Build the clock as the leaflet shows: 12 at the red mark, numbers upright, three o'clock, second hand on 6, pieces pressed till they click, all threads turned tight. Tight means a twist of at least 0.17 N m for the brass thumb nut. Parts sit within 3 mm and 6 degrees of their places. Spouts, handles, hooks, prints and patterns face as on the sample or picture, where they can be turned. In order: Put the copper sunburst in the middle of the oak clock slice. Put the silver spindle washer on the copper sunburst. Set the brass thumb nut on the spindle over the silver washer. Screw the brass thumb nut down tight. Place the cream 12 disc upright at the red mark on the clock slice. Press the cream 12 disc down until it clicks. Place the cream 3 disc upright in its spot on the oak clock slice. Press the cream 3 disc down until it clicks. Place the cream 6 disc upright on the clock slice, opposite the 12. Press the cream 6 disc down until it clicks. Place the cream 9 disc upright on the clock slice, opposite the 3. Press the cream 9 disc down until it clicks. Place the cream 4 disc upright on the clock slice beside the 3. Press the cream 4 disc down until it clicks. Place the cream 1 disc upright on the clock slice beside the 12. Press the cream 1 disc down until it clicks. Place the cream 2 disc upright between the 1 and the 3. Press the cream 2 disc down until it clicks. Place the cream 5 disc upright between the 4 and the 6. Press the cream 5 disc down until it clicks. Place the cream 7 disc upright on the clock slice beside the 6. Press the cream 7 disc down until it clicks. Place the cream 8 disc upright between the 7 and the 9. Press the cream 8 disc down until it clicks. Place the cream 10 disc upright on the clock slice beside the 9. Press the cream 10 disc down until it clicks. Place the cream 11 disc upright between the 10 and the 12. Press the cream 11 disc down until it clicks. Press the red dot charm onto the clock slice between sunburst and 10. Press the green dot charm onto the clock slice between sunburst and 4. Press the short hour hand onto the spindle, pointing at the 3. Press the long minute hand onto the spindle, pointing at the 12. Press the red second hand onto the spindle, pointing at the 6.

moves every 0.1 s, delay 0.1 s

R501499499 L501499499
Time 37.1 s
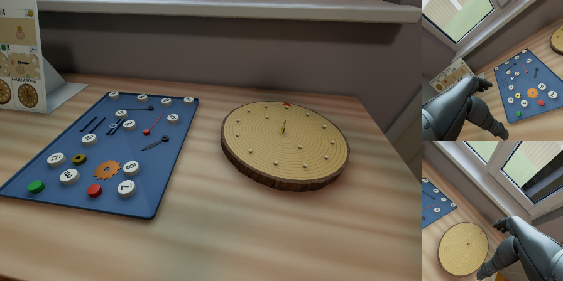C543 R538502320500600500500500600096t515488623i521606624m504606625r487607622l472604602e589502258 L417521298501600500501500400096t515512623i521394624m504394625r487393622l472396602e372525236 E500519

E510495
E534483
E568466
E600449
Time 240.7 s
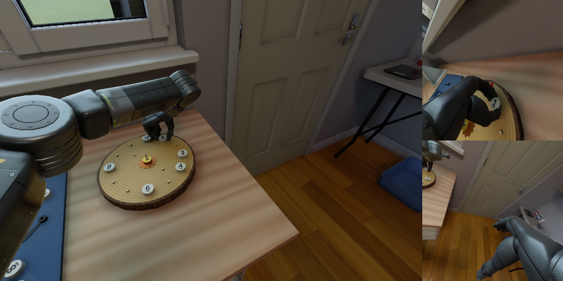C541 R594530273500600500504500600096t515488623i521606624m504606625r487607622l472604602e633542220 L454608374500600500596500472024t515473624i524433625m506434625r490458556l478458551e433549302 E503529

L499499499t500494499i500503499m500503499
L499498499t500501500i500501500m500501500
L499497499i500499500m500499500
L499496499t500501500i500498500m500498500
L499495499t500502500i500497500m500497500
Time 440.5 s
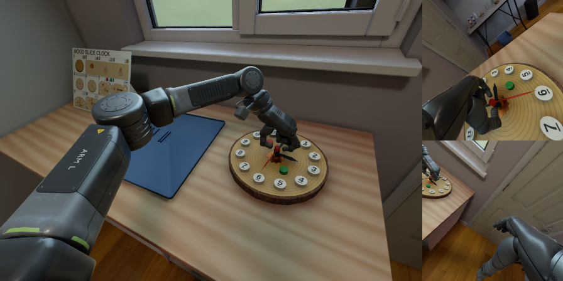C540 R605530228500600501547499589096t515488623i521606624m504606625r487607622l472604602e618542163 L536606353500600500407500538013t517473606i517433608m507458570r490459561l479461556e447555328 E529530

Lr500500502l500500502
Lr500500502l500500502
L499499500t499506500i499494500
L499497500t498511501i499489500e500495499
L499492499t497515508i498485508r500501501
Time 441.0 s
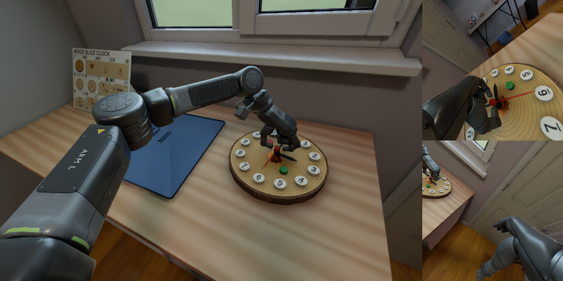C540 R605530228500600501547499589096t515488623i521606624m504606625r487607622l472604602e618542163 L536606353500600500407500538018t517476606i517430608m507456574r490459565l479461559e447554328 E529530

L499485499t498516514i498483516
L497475501500499500500t500513515i499490514
L494465505500498500500i500496507
L488461513500495500500i501499502
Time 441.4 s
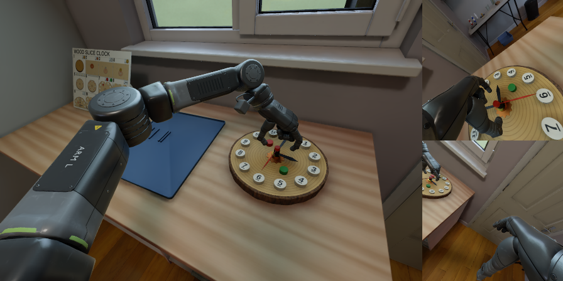C540 R605530228500600501547500589096t515488623i521606624m504606625r487607622l472604602e618542163 L536600353500600500407500537044t514493620i515412622m507456574r490460566l479461559e447551328 E529530

L481462522500491500500i500499501e492482498
L474469529500488500500e488484498
L472478532500487500500e488490498
L475487529500488500500e491495499
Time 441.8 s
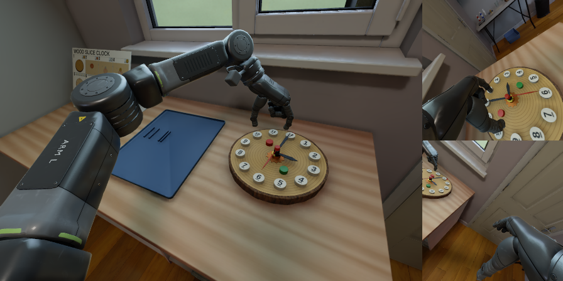C540 R605530228500600501547500589096t515488623i521606624m504606625r487607622l472604602e618542163 L529585361500600500404500527047t515495624i515411624m507456574r490460566l479461559e444544327 E529530

L480493523500491500500e493499499
L487497515500494500500e497499500
L493499508
L496499503
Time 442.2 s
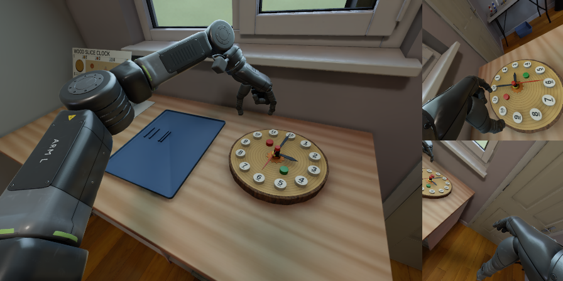C540 R605530228500600500547500589096t515488623i521606624m504606625r487607622l472604602e618542163 L521582371500600500401500513047t515496624i515411624m507456574r490460566l479461559e441543327 E529530

hold
hold
L499499499500499500500
hold
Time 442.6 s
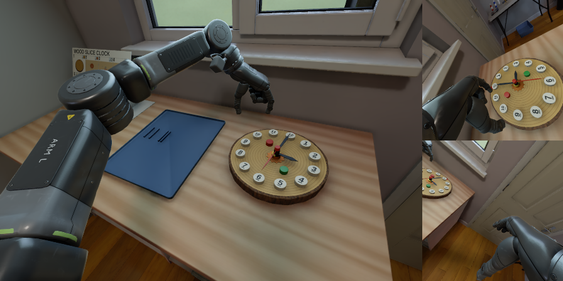C540 R605530228500600501547500589096t515488623i521606624m504606625r487607622l472604602e618542163 L520582372500600500401500513047t515496624i515411624m507456574r490460566l479461559e440543327 E529530

hold
hold
hold
hold
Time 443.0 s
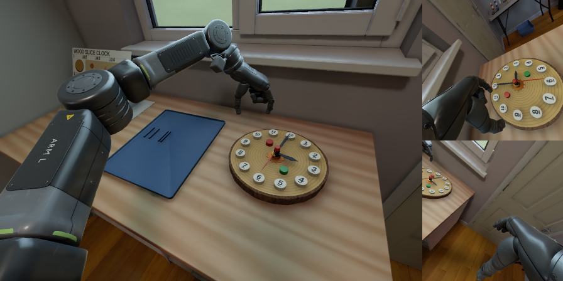C540 R605530228500600501547500589096t515488623i521606624m504606625r487607622l472604602e618542163 L520582372500600500401500512047t515496624i515411624m507456574r490460566l479461559e440543327 E529530

hold
hold
hold
hold
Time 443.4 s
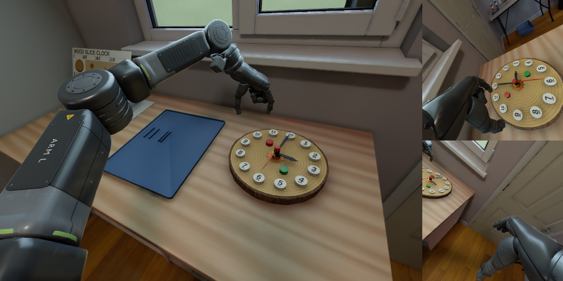C540 R605530228500600501547500589096t515488623i521606624m504606625r487607622l472604602e618542163 L520582372500600500401500512047t515496624i515411624m507456574r490460566l479461559e440543327 E529530

hold
hold
hold
hold
hold
hold
L499499500
done
